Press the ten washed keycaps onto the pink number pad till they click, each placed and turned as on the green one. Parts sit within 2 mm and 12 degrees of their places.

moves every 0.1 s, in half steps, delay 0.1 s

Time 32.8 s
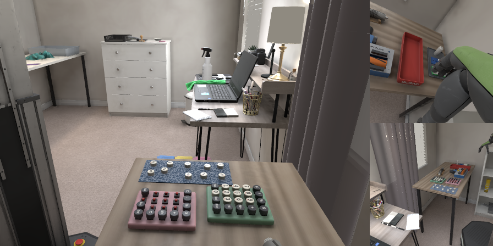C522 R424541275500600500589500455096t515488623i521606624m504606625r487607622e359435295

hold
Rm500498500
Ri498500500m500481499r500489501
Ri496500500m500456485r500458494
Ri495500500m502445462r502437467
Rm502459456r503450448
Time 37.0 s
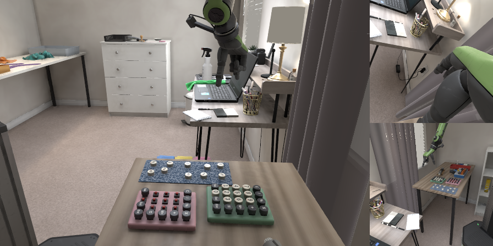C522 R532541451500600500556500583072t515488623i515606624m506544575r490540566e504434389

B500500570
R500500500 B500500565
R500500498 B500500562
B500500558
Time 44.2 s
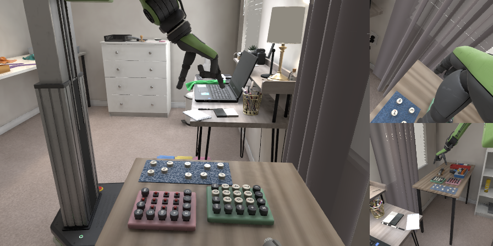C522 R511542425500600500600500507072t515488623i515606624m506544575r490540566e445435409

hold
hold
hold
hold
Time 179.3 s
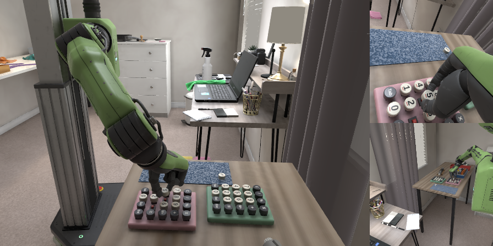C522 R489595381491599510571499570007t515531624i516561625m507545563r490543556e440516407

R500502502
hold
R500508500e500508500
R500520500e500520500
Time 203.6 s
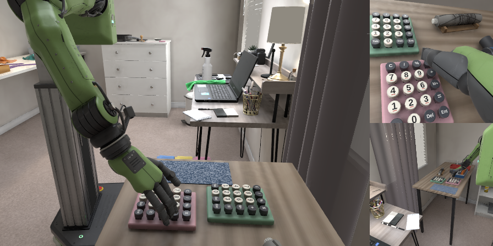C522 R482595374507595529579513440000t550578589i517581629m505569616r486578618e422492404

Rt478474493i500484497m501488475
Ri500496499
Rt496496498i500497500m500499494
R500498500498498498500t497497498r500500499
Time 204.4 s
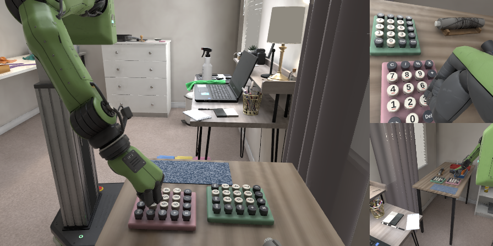C522 R482595374507596527584509447000t521544580i517548625m506543575r490540567e419494404

R498496500491476492500
R500500502493482494500
R502508502493496494500
R500518502493506494500
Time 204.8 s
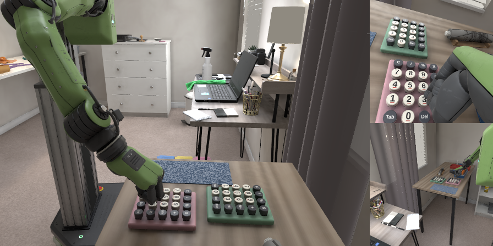C522 R482594374507597523592503460000t521544580i517548624m506543575r490540567e417496405

R495522505495510497500
R491522504497510497500
R487524503497510495500
R483530504499510496500
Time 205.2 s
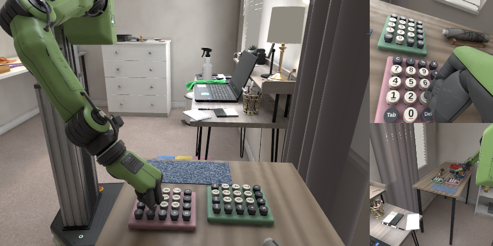C522 R481598374513598518589497454000t521544580i518546624m506543575r490540567e413501406

R483530504503508497500i500503501
R487522503508506500500
R496504499514502503500i499504501
R509488498514500503500
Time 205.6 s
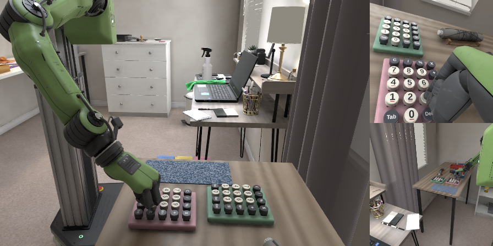C522 R481598374516597518587495450000t521544580i518545624m506543575r490540567e412503406

R521482498509504498500i499502501
R528484502504510493500
R527494506498514489500i500499500
R522506503496516491500
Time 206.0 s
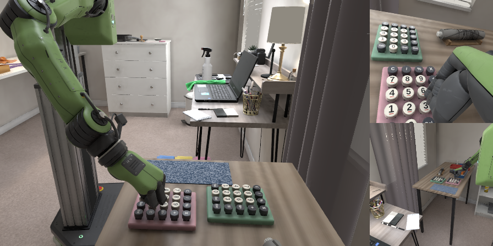C522 R486596374520595524584496446000t521544580i517549625m506543575r490540567e413502406

R508518500495512493500
R494524501497508495500
R487524503497506495500
R483530504
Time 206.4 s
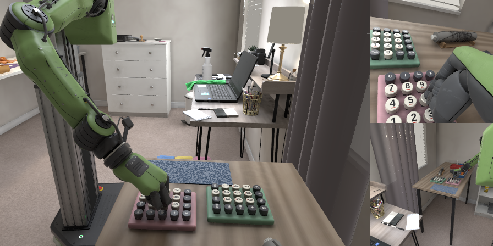C522 R488598373526595520579491440000t521544580i517548624m506543575r490540567e411506407

R485530503500500500500
R489524502500496502500
R498504502503490505500
R501488504507484508500
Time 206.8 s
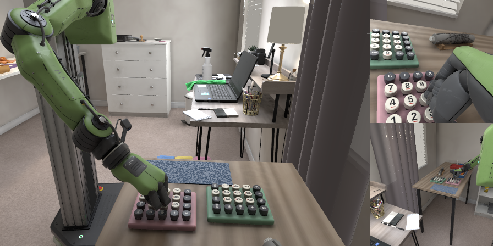C522 R488598373528594518580488441000t521544580i517547624m506543575r490540567e410508408

R494484517508476510500
R482486529507472514500
R474494533505474513500
R475504529501478513500
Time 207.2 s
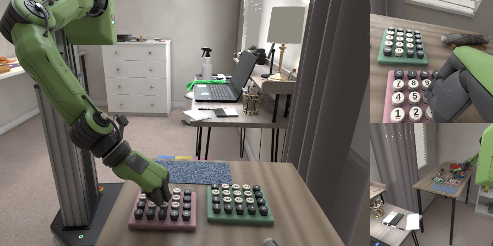C522 R486596376518595525588496453000t521544580i517548625m506543575r490540567e413502406

R480514518494484507500
R486520507487490501500
R487524505486494499500
R482528506486494499500
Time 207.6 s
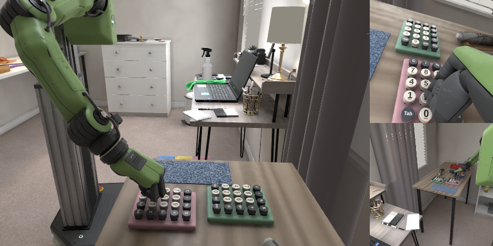C522 R482598380510597522594498465000t521544580i517547624m506543575r490540567e413501406

R483528504490492500500
R487522503496490501500
R498504502501486504500
R505488505505484507500i500502501
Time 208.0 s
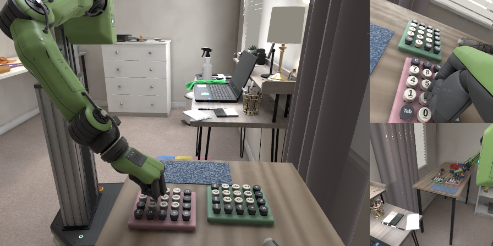C522 R482598380510598516596495472000t521544580i517547624m506543575r490540567e413501405

R509482516507482508500
R506482528505482507500
R501494533501486504500i500501500
R500506529498490502500
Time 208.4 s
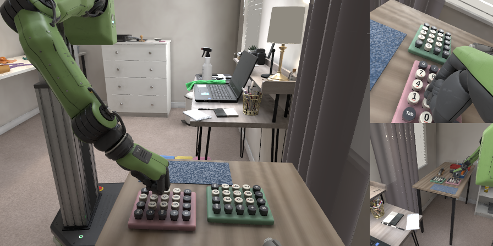C522 R483596384502598520599501485000t521544580i518548624m506543575r490540567e418496405

R494516517494494499500
R489520506493498496500i499502501
R485522503491500494500i499502501
R481528502491500496500i499502501
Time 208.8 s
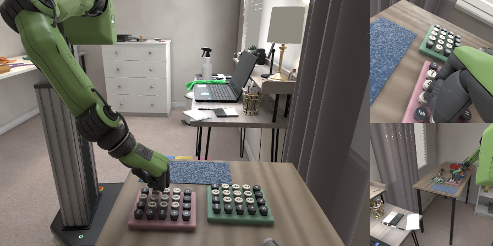C522 R482598387503598517599499489000t521544580i518545624m506543575r490540567e416497405

R484528501495498497500i499503501
R488522499500496500500
R496502499505490505500i499505502
R499488496509488508500
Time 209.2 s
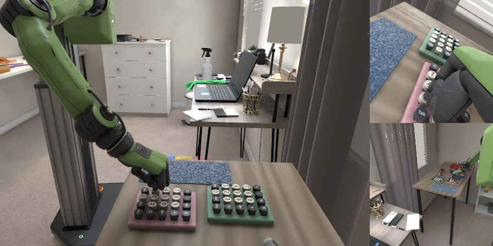C522 R482598387506599513600495492000t521544580i518545624m506543575r490540567e415499405

R491482484507488508500
R478482477503490505500i500501500
R467494474497494503500
R468506477494498501500
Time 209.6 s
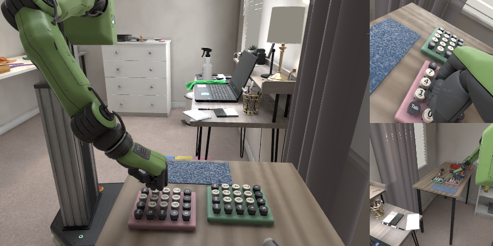C522 R479595384500599517600500500000t521544580i517547624m506543575r490540567e417496405

R479516485494500499500i500502501
R486520497492502498500i500502501
R487522503493502496500
R483528504493502496500
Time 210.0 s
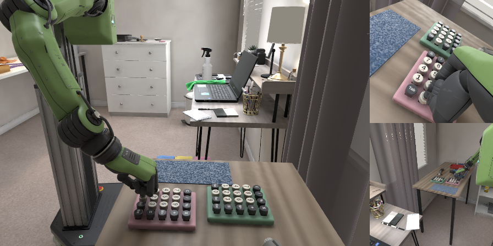C522 R475598381501599512600499500000t521544580i518546624m506543575r490540567e414499405

Ri499503501
R487522501500500502500
R498504500507496504500i499504501
R507486497509492506500
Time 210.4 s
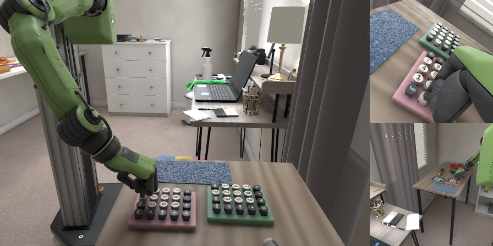C522 R475598381503599510600497501000t521544580i518545624m506543575r490540567e414499405

R513474499509492506500i499504501
R510470502507494504500i499502501
R503480503i500502501
R502494500
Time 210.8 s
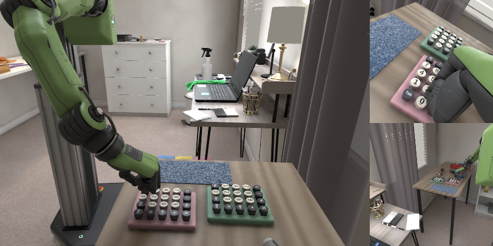C522 R477594381499599517600500505000t521544580i517547624m506543575r490540567e418496405

hold
hold
R514488493498502500500
R526476483496504501500
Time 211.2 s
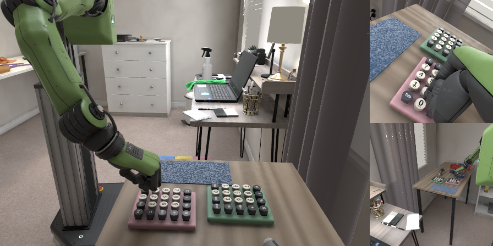C522 R477594381499599517600500505000t521544580i517548625m506543575r490540567e418495405

R538468477496506501500
R540468476496508501500
R538470477494508499500
R531472480494506499500
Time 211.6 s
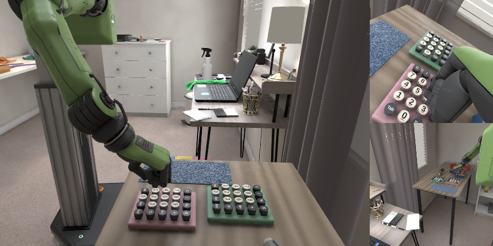C522 R485587375499599513600501500000t521544580i517548625m506543575r490540567e424491404

R519482490
hold
hold
R500500500
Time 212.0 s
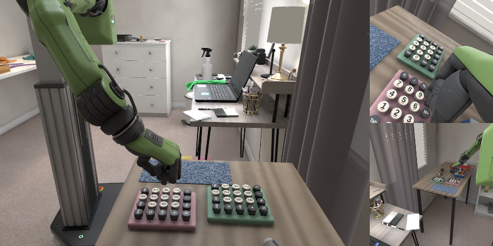C522 R488584373500599511600500499000t521544580i517548625m506543575r490540567e425490404

hold
R500510502e500510500
R500528502e500526500
R500542500e500540500
R500544498e502544500
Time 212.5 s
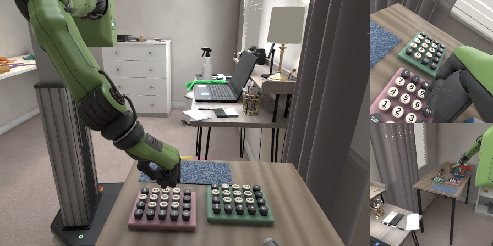C522 R488588374500599511600500498000t521544580i517548625m506543575r490540567e425492404

R500536498e502538500
R502520500e502522500
hold
hold
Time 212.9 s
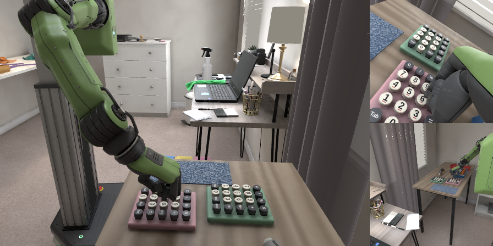C522 R489594373500599511600500499000t521544580i517548625m506543575r490540567e426500404

hold
hold
R500510500496504499500
R500518502492506498500
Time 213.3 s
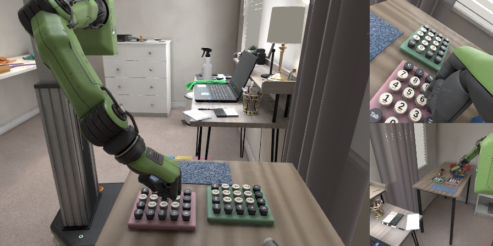C522 R489595373500599510600500497000t521544580i517548625m506543575r490540567e425500404

R497522505492504498500
R492522507492504498500
R489526506492504498500
R482534508492502498500
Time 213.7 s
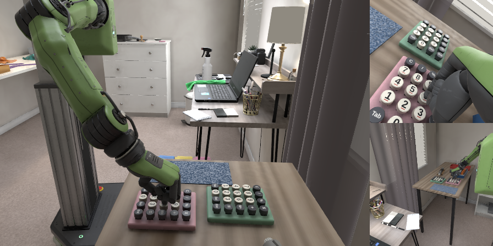C522 R489598374503600504600498494000t521544580i518547624m506543575r490540567e423502404

R482534508
R483530504
R504508493502500500500i499502501
R504508493
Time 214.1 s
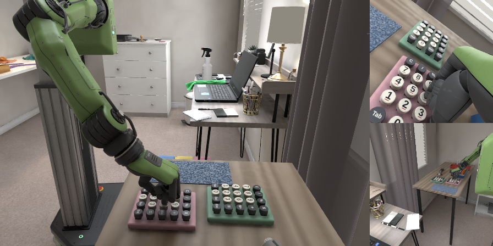C522 R489598374504600503600496494000t521544580i518545624m506543575r490540567e422503404

hold
Ri499505502
hold
R497506497i499505502
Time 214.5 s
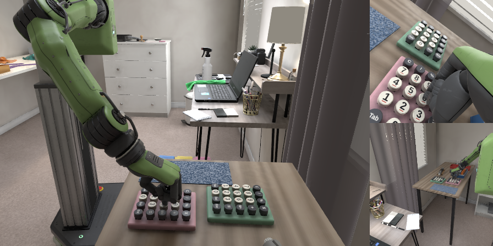C522 R489598373504600502600496494000t521544580i518545624m506543575r490540567e422502404

R497496497i499507502e500490500
R496486499e498478500
R498480502i499504501e500476500
R498486502i500501500
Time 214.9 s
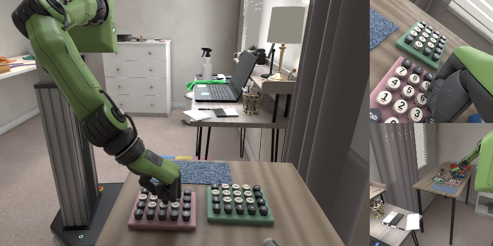C522 R489596373504600502600496494000t521544580i517548625m506543575r490540567e422499404

hold
hold
Ri500502501
Ri500502501
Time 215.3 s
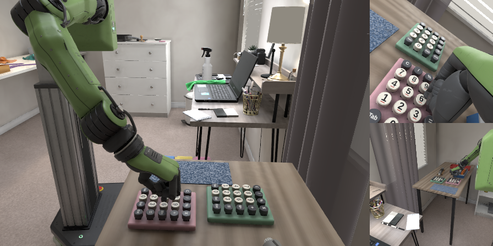C522 R489595373504600502600496494000t521544580i518546624m506543575r490540567e422499404

R502496502500498500500
R502488509502488502500
R501480515505476503500
R501472523509468504500
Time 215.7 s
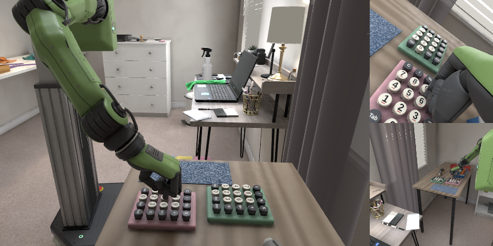C522 R489594374503600503600497500000t521544580i518548625m506543575r490540567e423498404

R500466527509464504500
R499468524507464506500
R500472520505470505500
R501484515503482503500
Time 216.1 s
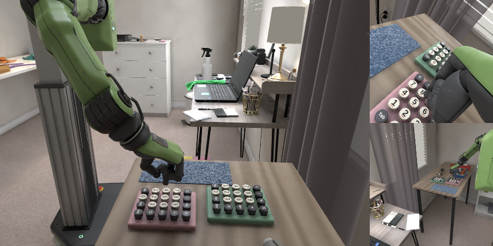C522 R489586380497599510596500528000t521544580i518548625m506543575r490540567e429493405

hold
hold
R498498500
hold
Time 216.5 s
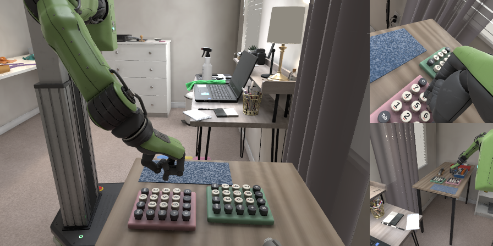C522 R489586380496599510595500531000t521544580i518548625m506543575r490540567e430493405

hold
R500502500
R500510500e500510500
R500526502e500526500
R502538500e500538500
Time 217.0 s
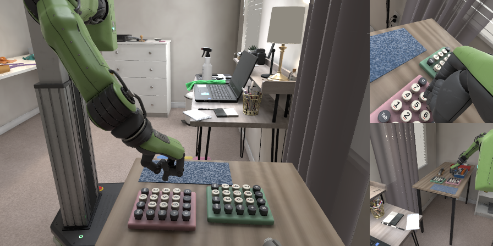C522 R489586380496599510595500531000t521544580i518548625m506543575r490540567e430494405

R502538498e500538500
R502526498e500526500
hold
hold
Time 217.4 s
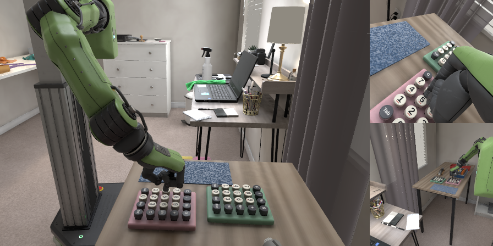C522 R489594380496599510595500530000t521544580i518548625m506543575r490540567e430501405

hold
hold
hold
R500510500496502499500
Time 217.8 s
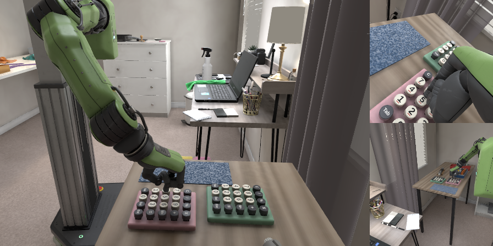C522 R489594380497599510595500531000t521544580i518548625m506543575r490540567e430501405

R500518502492504498500
R497522503492504498500
R493522505494504499500
R489524504495504497500
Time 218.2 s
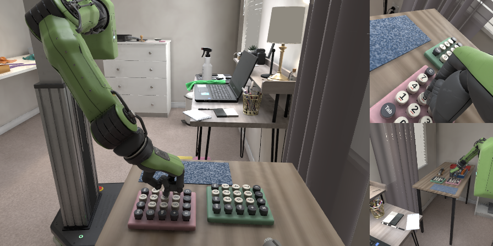C522 R489598381498600506596500528000t521544580i518548625m506543575r490540567e428502405

R485528505495504497500
R483530504i499501500
R485526503502500502500
R494508499507498506500i499502501
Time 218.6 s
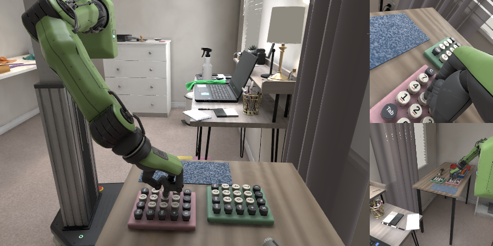C522 R489598381501600503596499527000t521544580i517547624m506543575r490540567e427503404

R503490497511496506500
R507484508511494504500
R505482524509492504500
R501492533507494504500i500501500
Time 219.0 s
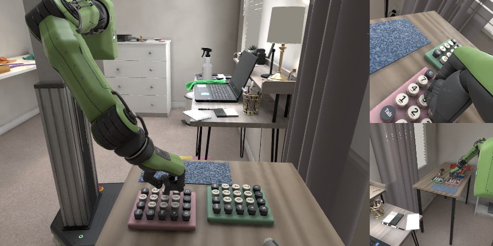C522 R490596382497599510595500530000t521544580i517547624m506543575r490540567e429502405

R500506531506498501500
R496516518
R492520507498502500500i500502501
R489524504496504499500i500502501
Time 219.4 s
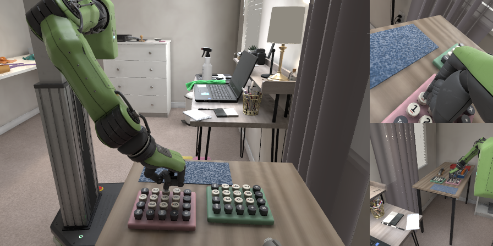C522 R489598387496599512595500531000t521544580i518545624m506543575r490540567e429502405

R485528505494506499500i500502501
R485530503498506500500i499503501
R485526501
R494508499507500504500
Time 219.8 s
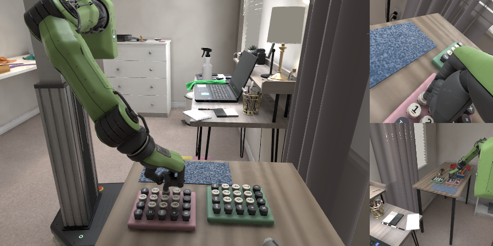C522 R490598387498599510596499528000t521544580i518544623m506543575r490540567e428502405

R505490497511500506500i499505502
R519482498505502503500i499506502
R528482502498504500500i499503501
R530492504492508498500i500501500
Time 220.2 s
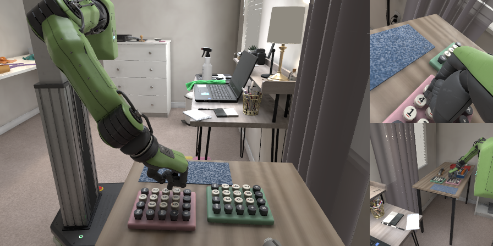C522 R492596386496599515596500527000t521544580i517549625m506543575r490540567e430501405

R526504502488512497500i500498499
R513516499491510496500
R498520502495508497500i500498500
R489524506496508499500i500500501
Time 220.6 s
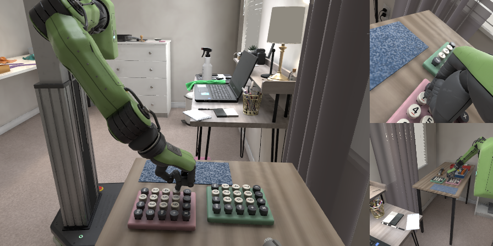C522 R496598387499600508598499520000t521544580i518545623m506543575r490540567e430501405

R483530504496510499500
R485530503500508500500
R485526503i500502501
R492508498509500504500i499503502
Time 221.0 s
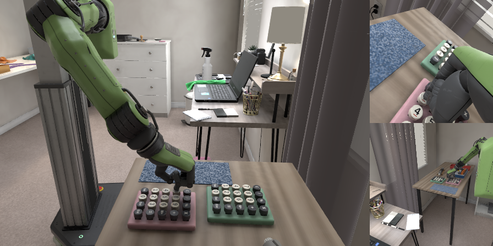C522 R496598387501600506599498515000t521544580i518543622m506543575r490540567e429501405

R499490494513500507500
R503482484507502504500i499507502
R503482476500506500500i499504501
R498492473494510499500i500502501
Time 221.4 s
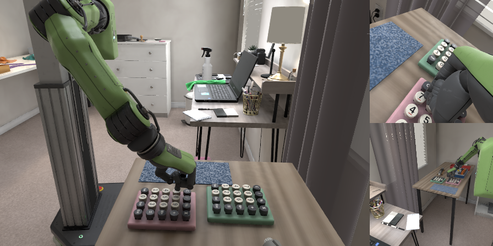C522 R496596384498599512599500514000t521544580i517547624m506543575r490540567e431500405

R495504474492512498500
R493514484492510498500
R492520498494508499500
R489524506496508499500
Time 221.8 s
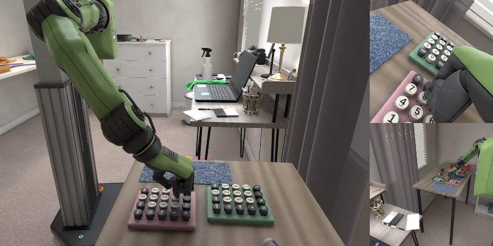C522 R496598380500600507600500506000t521544580i518548625m506543575r490540567e429501405

R484530509498508500500
R484530507500506500500
R487526505503504503500
R496510501509502506500i499502501
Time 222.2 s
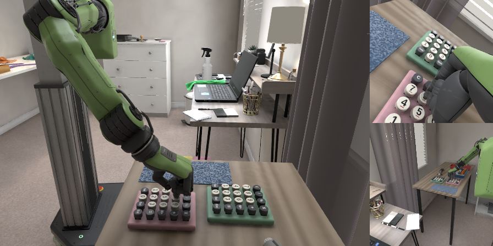C522 R496598380503600505600497501000t521544580i518546624m506543575r490540567e428502404

R503492495511500506500i499503501
R503484484507502504500
R501482476500504500500
R498492473492508498500i500499500
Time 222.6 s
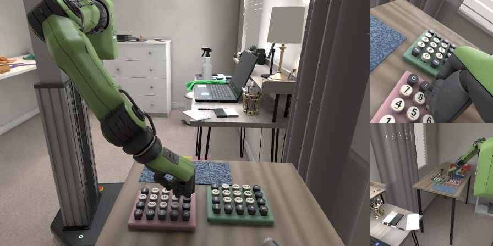C522 R496596377500599510600500499000t521544580i517549625m506543575r490540567e430501405

R497504475490510500500i500499500
R495516487492510500500
R492522500494506499500
R488524508494506499500
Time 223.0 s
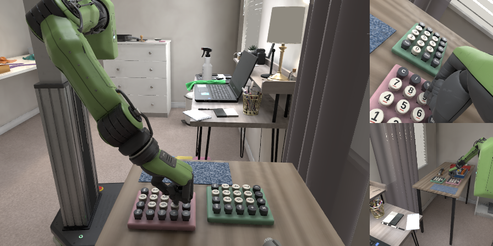C522 R495598373501600504600499492000t521544580i517546624m506543575r490540567e428502405

R484528509496506499500
R484530509i500502501
R488526508
R496508501507498504500i500503501
